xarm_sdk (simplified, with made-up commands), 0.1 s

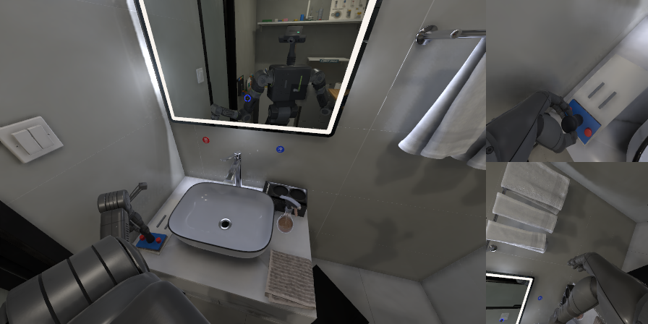R 384 -364 1127, 41 91 9, 85 -35 -38, 96, tips 15 -12 123, 21 106 124, 4 106 125, -13 107 122, -28 104 102. L 130 612 810, 14 -37 -92, 17 -90 39, 28, tips 16 -25 124, 24 -68 125, 6 -68 124, -10 -40 60, -21 -39 55. Base. Head 35 36. Camera 67 49 1440, 65 47 -60, 58 -82 -1
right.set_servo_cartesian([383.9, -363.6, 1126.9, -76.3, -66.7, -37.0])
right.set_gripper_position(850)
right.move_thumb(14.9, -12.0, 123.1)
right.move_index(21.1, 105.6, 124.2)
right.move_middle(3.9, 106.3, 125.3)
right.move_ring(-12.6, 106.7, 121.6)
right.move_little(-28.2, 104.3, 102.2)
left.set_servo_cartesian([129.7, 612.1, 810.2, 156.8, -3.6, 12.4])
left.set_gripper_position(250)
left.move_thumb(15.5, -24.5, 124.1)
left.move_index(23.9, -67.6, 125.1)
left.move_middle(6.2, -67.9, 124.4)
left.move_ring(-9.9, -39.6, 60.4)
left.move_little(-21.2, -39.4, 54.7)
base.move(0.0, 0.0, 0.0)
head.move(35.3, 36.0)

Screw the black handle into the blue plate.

right.set_servo_cartesian([384.1, -363.1, 1126.9, -76.3, -66.6, -37.0])
left.set_servo_cartesian([130.4, 611.2, 807.0, 156.1, -3.6, -17.0])
left.set_gripper_position(118)
left.move_thumb(16.5, -47.6, 117.1)
left.move_index(22.6, -58.0, 122.1)
left.move_middle(5.9, -60.1, 121.5)
left.move_ring(-9.9, -40.6, 57.4)
left.move_little(-21.2, -40.4, 52.7)
base.move(-0.1, 0.0, 0.0)
head.move(35.2, 35.9)
